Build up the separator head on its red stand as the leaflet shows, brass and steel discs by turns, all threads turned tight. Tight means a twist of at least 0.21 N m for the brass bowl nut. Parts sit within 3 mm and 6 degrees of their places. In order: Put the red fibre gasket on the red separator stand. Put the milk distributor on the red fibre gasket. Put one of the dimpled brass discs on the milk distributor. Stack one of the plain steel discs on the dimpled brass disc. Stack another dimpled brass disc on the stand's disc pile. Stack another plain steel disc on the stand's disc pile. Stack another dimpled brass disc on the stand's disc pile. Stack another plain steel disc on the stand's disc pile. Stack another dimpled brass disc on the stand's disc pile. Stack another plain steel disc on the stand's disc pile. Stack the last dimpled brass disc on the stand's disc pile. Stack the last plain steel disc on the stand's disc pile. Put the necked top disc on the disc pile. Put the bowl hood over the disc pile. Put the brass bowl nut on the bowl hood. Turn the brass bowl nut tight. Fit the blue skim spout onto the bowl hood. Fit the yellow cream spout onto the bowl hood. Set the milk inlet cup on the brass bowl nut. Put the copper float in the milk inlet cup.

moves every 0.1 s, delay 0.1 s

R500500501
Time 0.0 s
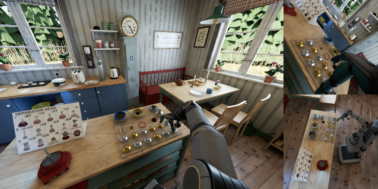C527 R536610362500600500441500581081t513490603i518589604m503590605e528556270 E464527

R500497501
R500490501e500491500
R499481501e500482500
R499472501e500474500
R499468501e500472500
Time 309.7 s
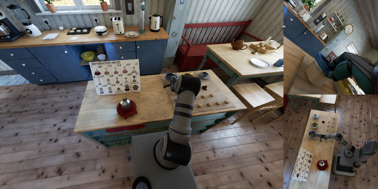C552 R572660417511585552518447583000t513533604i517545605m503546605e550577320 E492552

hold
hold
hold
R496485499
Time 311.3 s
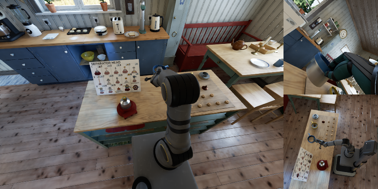C552 R532626401518582554525443579000t512533604i517545606m503546605e528555295 E492552

R440481464501505499500
R441483461501505499500
R441484460501504499500
R442486458501504499500
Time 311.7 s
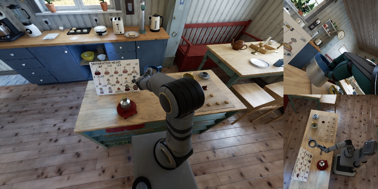C552 R513620389521582554528442576000t512533604i517545606m503546605e525552286 E492552

R443488457501504499500
R444489455501504499500
R445491453501504499500
R445494451501504498500
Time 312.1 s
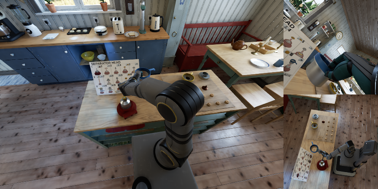C552 R495616375524581554531441575000t512533604i517545606m503546605e523551282 E492552

R447496449501504498500
R448500448501505498500
R450503447501505499500
R452509447501504499500
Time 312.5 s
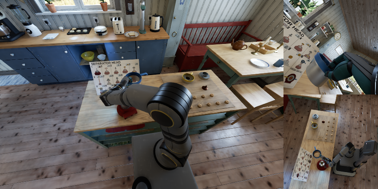C552 R478615359528580554533440572000t512533604i517545606m503546605e518552280 E492552

R456514449501504499500
R465520457501503499500
R474525467501503499500
R485530479
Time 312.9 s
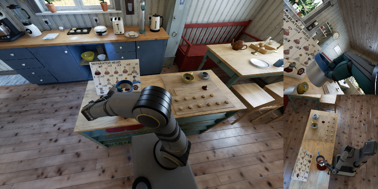C552 R464620343530579553536439570000t512533604i517545606m503546605e508556281 E492552

R492534489501502500500
R498537496
R500536499
R501526500500500500500
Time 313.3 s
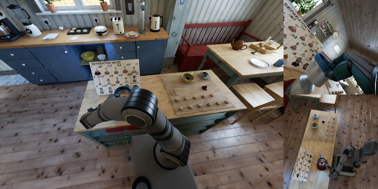C552 R461631339532578553537438569000t512533604i517545606m503546605e500561283 E492552

R501514500
hold
hold
hold
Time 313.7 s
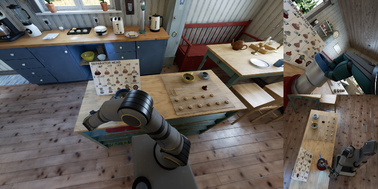C552 R461636339532578553537438569000t512533604i517545606m503546605e497563285 E492552

R501510500501501499500
R501521500502501498500
R501531500
R501532501
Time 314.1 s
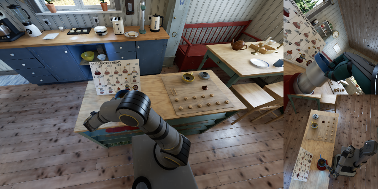C552 R461640339533577554537437568000t512533604i517545606m503546605e495565285 E492552

R502523500
Rt501508497m501495498
R501504500
hold
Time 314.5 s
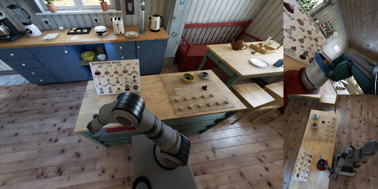C552 R462647339534577554537436568000t512533604i517545606m504546605e491570287 E492552

hold
hold
R501500501501501499500
R500501502
R500502502502501498500
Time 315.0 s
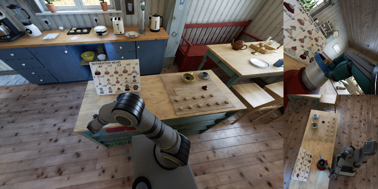C552 R462648339534577554537436568000t512532604i517545606m504545606e491570287 E492552

R500502501
R501503500
R501504500500500500500
R501506500
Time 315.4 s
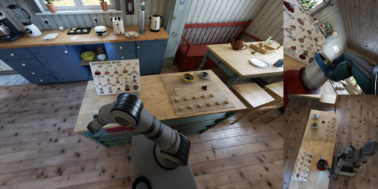C552 R461648339535576555536435566000t512532604i517545606m504545606e490572287 E492552

R501508501
R501509501
R501509501
R501506500
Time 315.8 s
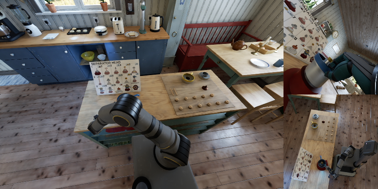C552 R461651339535576555536435567000t512532604i517545606m504545606e489573288 E492552

hold
hold
hold
Rt501506498i500495498m500497498
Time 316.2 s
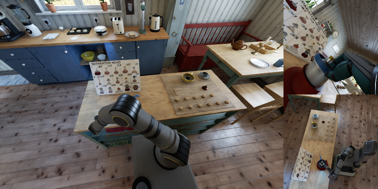C552 R462653339535576555536435567000t512532604i517545606m504545606e488574288 E492552

Rt500502499i500498499m500499499
Rt500499500i500501500m500501500
Rt500499500i500501500m500501500
Rt500498500i500502500m500502500
Rt500498500i500502500m500502500
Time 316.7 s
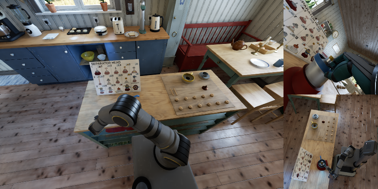C552 R461653339535576555536435567004t512531604i518547606m504547606e488574288 E492552

R501500501t500494500i500507500m500507500
Rt500494501
Rt500496501i500504500m500504500
Rt500499500
hold
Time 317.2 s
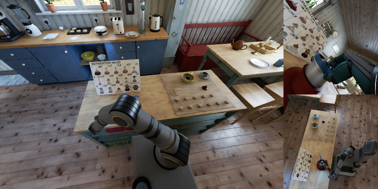C552 R462653339535576555536435567016t512525604i518553606m504554606e488574288 E492552

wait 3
R500498500
R499493499
R499485498
R500474499
R501465500
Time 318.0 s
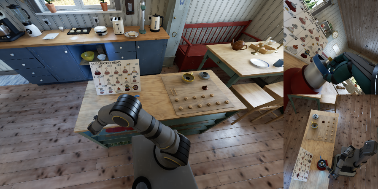C552 R461651339535576555536435567016t512525604i518553606m504554606e489573288 E492552

R502462502
R502464502
R502475502
R502486502
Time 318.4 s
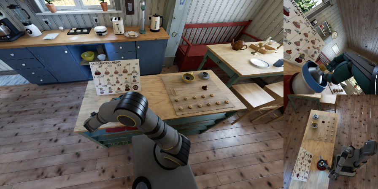C552 R461639339535576555536435567016t512525604i518553606m504554606e494567286 E492552

hold
hold
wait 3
R506498505t500497500i500503499m500503499
R513496512
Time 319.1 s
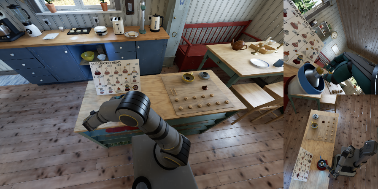C552 R461636339535576555536435567016t512525604i518553606m504554606e495565285 E492552

R526496523499500501500i500503500
R537498533
R547501540
R553503544499500501500
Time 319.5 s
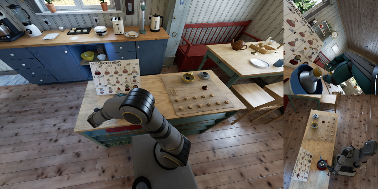C552 R468636345535576555537435567022t512522604i518557605m504557605e499563286 E492552

R556505545498500502500
R558506545
R559507544
R558508543499500501500
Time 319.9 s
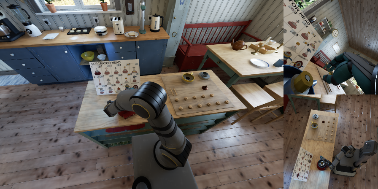C552 R485637359534578553538437568022t512522604i518557605m504557605e507559289 E492552

R559509541499500501500
R560509540498500502500
R561509539
R561509539
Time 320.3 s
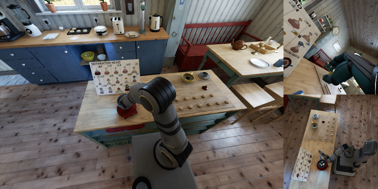C552 R503640373533579552538438569022t512522604i518557605m504557605e513558293 E492552

R561510538499500501500
R562510537499500501500
R562510536499500502500
R563510535499499502500
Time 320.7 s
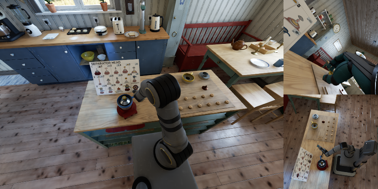C552 R522643385532580551539440570022t512522604i518557605m504557605e517559298 E492552

R563510534499499502500
R564511532
R565511531499500501500
R565511530499500501500
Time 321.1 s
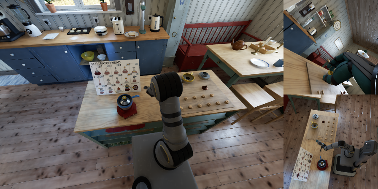C552 R543647396530581550540442571022t512522604i518557605m504557605e522562305 E492552

R565511530499500501500
R566511529499500501500
R566511528499500502500
R567511527
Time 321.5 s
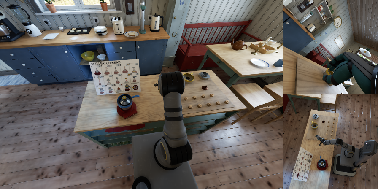C552 R561650405530582549541443571022t512522604i518557605m504557605e529568313 E492552

R567512526499499502500
R567512525
R567513523499499501500
R567513522499500501500
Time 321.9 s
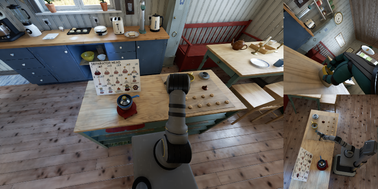C552 R585655414528584547541445573022t512522604i518557605m504557605e540576320 E492552

R565513521
R563513520500500501500
R553512516
R541511512500500501500
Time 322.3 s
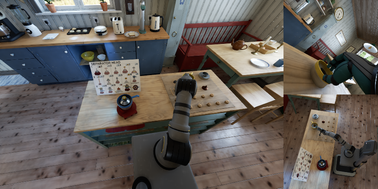C552 R606659421527585545542447574022t512522604i518557605m504557605e553587324 E492552

R524506507
R511503504
hold
hold
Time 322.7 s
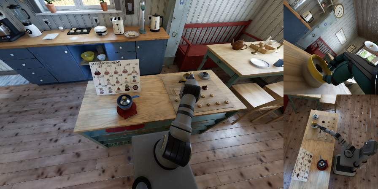C552 R617662424527585545543448574022t512522604i518557605m504557605e561595324 E492552

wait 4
R499500501
hold
hold
hold
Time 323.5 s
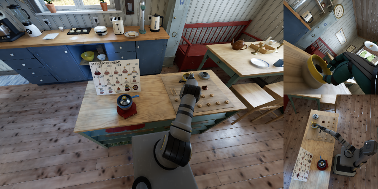C552 R617663424527585545542447574022t512522604i518557605m504557605e561596324 E492552

hold
R495506502
R492514504
R491521505501499500500
R494523504
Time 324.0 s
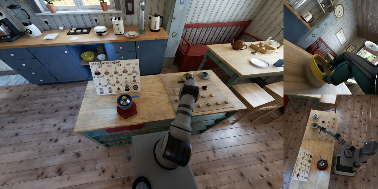C552 R615665425526585545542448574022t512522604i518557605m504557605e561597325 E492552

R497517501
hold
hold
hold
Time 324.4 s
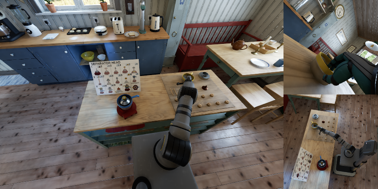C552 R614670425526585546542447574022t512522604i518557605m504557605e561602326 E492552

R500500500
hold
Rt500505500i500495500m500496500
hold
Rt500505500i500495500m500496500
Rt500504500i500495500m500496500
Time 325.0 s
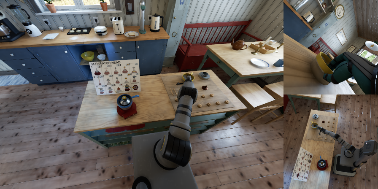C552 R614670425526585546542447574014t512526604i518553605m504553605e561602326 E492552

Rt500504500i500495500m500496500
Rt500504500i500494500m500496500
Rt500504500i500494500m500496500
Rt500504500i500497500m500496500
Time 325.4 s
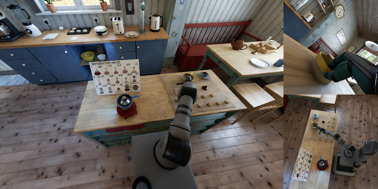C552 R614670425526585546542447574005t513531604i518547606m504549605e561602326 E492552

Rt500504500i500500499m500496500
Rt500499500m500495500
Rt500502499i500496499m500500499
Rt501507498i499493499m500499499
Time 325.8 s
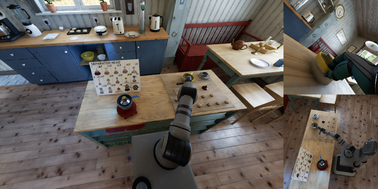C552 R614670425526585546542447574002t512532605i518547605m504545606e561602326 E492552

Rt501511496i499491497m500498498
Ri499492497
hold
Rm500497499
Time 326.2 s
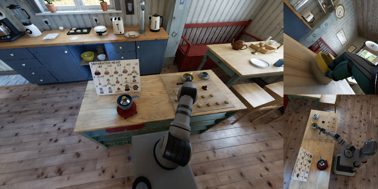C552 R614670425526585546542447574000t512533604i518544605m504546605e561602326 E492552

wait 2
R500493500
R500487500
R500479500
R500476500
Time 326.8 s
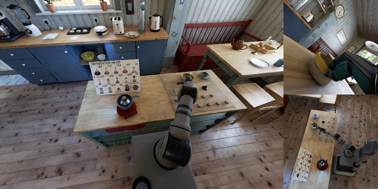C552 R614669425526585546542447574000t512533604i517544605m504546605e560601326 E492552

R500481500
R500489500
hold
hold
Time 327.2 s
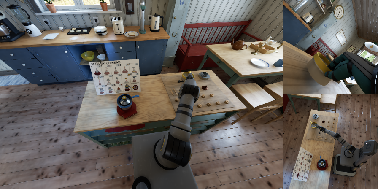C552 R614663425526585546542447574000t512533604i517544605m504546606e560596325 E492552

Rt503510497m500496497
hold
R498496497500498500500
R493491493500494500500
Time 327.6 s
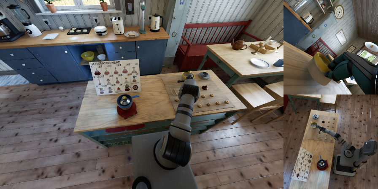C552 R614663425526585546542447574000t512533604i517545605m503546605e560596325 E492552

R486486485501488500500
R477482478501482501500
R469481473501477501500
R463480470501475502500
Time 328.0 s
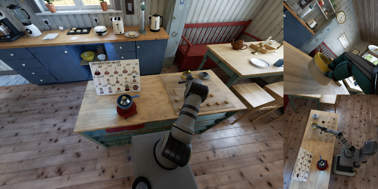C552 R610659421520585549532447578000t512533604i517545606m503546605e564589320 E492552

R461481470501474502500
R460482470501473502500
R461483470501473502500
R460484470501473502500
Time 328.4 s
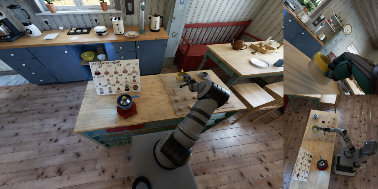C552 R597653411504584553510447584000t512533604i517545606m503546605e572579309 E492552

R460485471501474502500
R459486471501474502500
R459486472501474502500
R459487472500473502500
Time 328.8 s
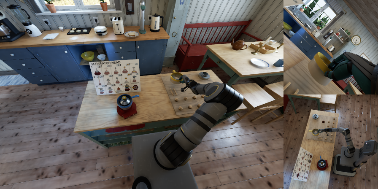C552 R584648402488584553487445583000t512533604i517545606m503546605e574573301 E492552

R459487474500473502500
R459487475500474502500
R458487475501474502500
R457487476501474502500
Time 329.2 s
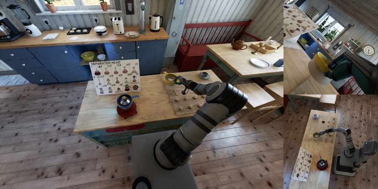C552 R570644393472583548465445576000t512533604i518545606m503546605e572569298 E492552

R456487477501474502500
R456488478500474502500
R455488479500474502500
R455488480500474502500
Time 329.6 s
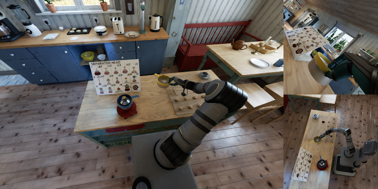C552 R556640386459583539446444562000t512533604i517545606m503546605e570567298 E492552

R454488481501474502500e495499504
R454488482501474502500
R454488483501474502500
R454489484500474502500
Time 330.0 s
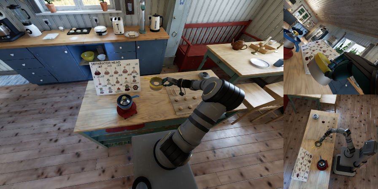C552 R541637379448582526431442544000t512533604i518545606m503546605e567566299 E492552

R453489484500474502500
R453490485500474502500
R452489486501475502500
R452490487501475502500
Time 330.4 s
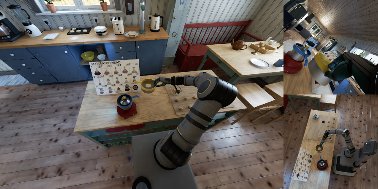C552 R526633373442581510422441523000t512533604i517545606m503546605e564566302 E492552

R452490487501475502500
R451491488501475502500e490510519
R451492489501475502500
R450493490500475502500
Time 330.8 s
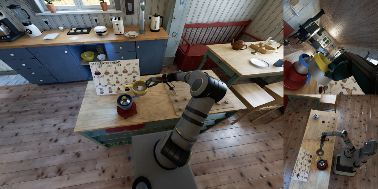C552 R510633370440580495420440501000t512533604i517545606m503546605e559570308 E492552

R450493490500475502500
R450494491500475502500
R450496492501475502500
R450500493501475502500
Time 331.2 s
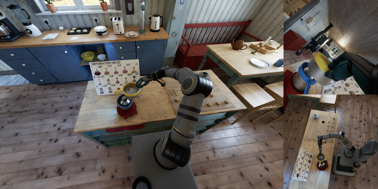C552 R494631366442579478424439478000t512533604i517545606m503546605e554574315 E492552

R457504494501479502500
R468509496500484501500
R481515497500490501500
R492522499e494519511
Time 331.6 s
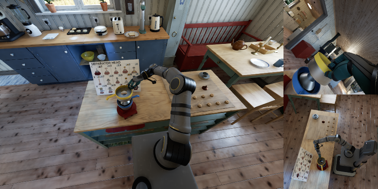C552 R481632364447578467432438462000t512533604i517545606m503546605e545582323 E492552

R498522500e499515508
R500515500e501510505
R501507500e501504502
R501502500500500500500e501502501
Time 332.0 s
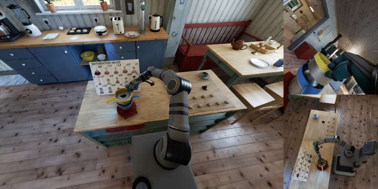C552 R479636362449578464434438458000t512533604i517545606m503546605e544585325 E492552

R501500500
hold
R500499500500499500500
R500499499501496498500
R500500499502493497500
